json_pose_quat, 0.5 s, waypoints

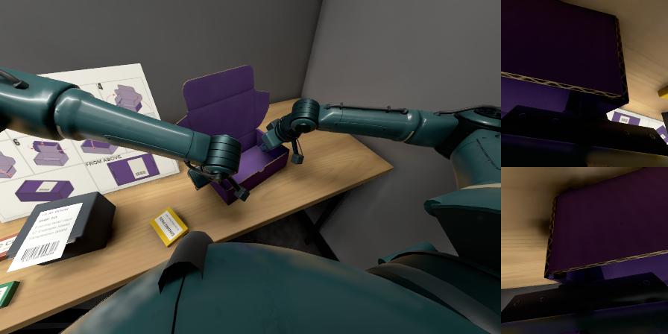R 511 -197 23, 53 20 -82, -37 93 -1, 15. L 432 7 23, 53 20 -82, -37 93 -1, 16. Base. Head -16 48. Camera 103 -22 398, 65 -19 -74, -28 -96 0
{"right": {"position": [0.511, -0.197, 0.023], "rotation": [0.295, -0.183, 0.937, 0.051], "gripper": 0.015}, "left": {"position": [0.432, 0.007, 0.023], "rotation": [0.294, -0.179, 0.938, 0.051], "gripper": 0.016}, "base": [0.000, 0.000, 0.000], "head": [-0.286, 0.831]}

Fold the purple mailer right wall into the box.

{"right": {"position": [0.515, -0.192, 0.005], "rotation": [0.300, -0.176, 0.936, 0.049]}, "left": {"position": [0.429, 0.006, 0.021], "rotation": [0.306, -0.175, 0.934, 0.057], "gripper": 0.015}}
